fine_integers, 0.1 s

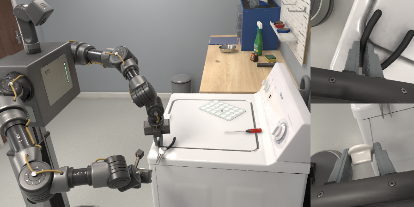R 537 -195 1, 0 82 -57, 100 0 0, 39. L 567 -9 27, -3 20 -98, 98 20 1, 11. Camera 855 -1113 775, -23 87 -43, 97 21 -9
53660,-19477,92,-16391,-16448,-8533,3943,56655,-872,2679,-18788,-23109,-2072,1084

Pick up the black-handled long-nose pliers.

53637,-19490,145,-16385,-16449,-8538,2945,56672,-891,2160,-18839,-23110,-2100,0
